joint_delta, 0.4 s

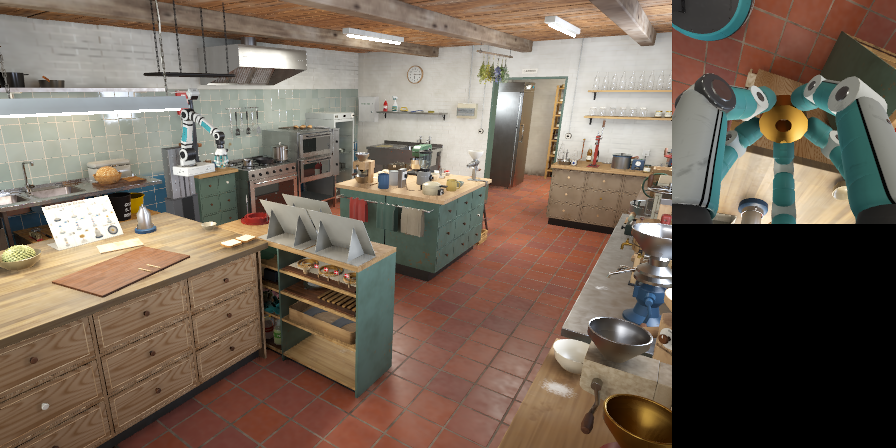R joints 0 3 117 0 60 40, 489 0 359, 0 0 -100, 77 -64 0, 31, tips 0 -24 146, 22 -8 146, 14 19 146, -14 19 146, -23 -8 146. Torso joints 860. Base. Camera 3321 -2606 975, -51 81 -30, 84 54 0

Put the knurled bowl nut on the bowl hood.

R500500500500501500485t502517490i481508489m487480487r513482488l520505489 B422435527
